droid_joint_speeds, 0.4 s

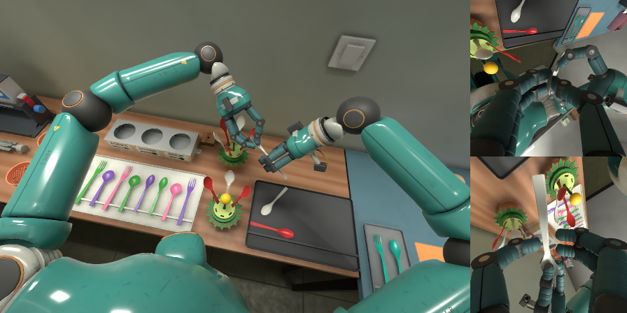R joints 92 75 -56 107 128 -75 -100, 419 -122 1123, -7 58 -81, -89 32 31, 18, tips 0 -18 129, 12 17 131, -12 17 131. L joints 105 38 -67 69 -35 81 -29, 445 -78 1150, -46 -65 -61, 28 -75 60, 0, tips 0 7 144, 12 -3 146, -12 -4 145. Torso joints 470. Base. Camera 105 -93 1588, 54 10 -84, 25 -97 5

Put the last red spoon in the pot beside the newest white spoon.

[0.09, 0.07, 0.03, -0.05, 0.00, -0.30, -0.13, 0.76, 0.000, -0.015, 0.000, 0.000, 0.017, 0.000, 0.000, 0.017, 0.000, 0.04, 0.26, -0.10, 0.48, -0.03, -0.24, 0.21, 1.00, 0.000, 0.000, 0.000, 0.000, 0.000, 0.000, 0.000, 0.000, 0.000, 0.002, 0.000, 0.000, 0.000]
